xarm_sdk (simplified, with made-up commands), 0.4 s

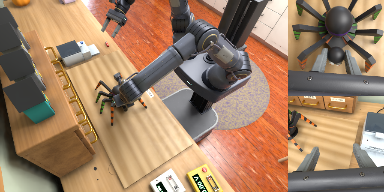R 472 -363 187, 77 28 -57, 35 -94 0, 72. L 595 35 91, -2 -45 -89, -100 5 0, 35. Base. Camera 769 497 821, -31 -49 -82, -85 53 0
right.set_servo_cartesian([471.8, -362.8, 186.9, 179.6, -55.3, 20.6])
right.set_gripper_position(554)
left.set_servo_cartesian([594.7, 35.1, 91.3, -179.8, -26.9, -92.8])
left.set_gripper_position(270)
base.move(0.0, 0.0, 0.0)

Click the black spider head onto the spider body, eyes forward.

right.set_servo_cartesian([471.8, -362.9, 186.9, 179.7, -55.3, 20.5])
left.set_servo_cartesian([592.6, 35.9, 82.3, -179.9, -27.0, -91.9])
left.set_gripper_position(0)
base.move(0.1, 0.1, 0.0)
